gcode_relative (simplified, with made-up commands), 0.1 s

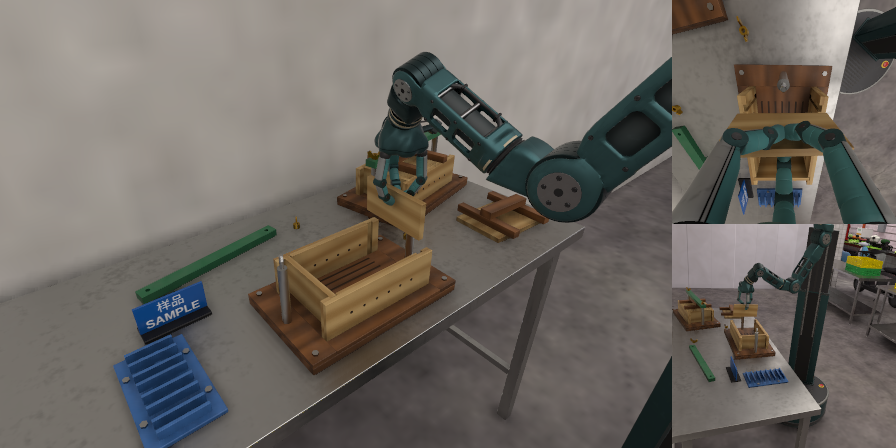R 373 -371 201, 1 1 -100, -8 100 1, 5, tips 0 -6 149, 6 4 149, -16 10 153. Base. Camera 534 362 573, -5 -86 -51, -100 6 -2

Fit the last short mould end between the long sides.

G91 G1 X-0.8 Y-1.2 Z-6.6 A0.7 B-0.2 C0.0 S26.3
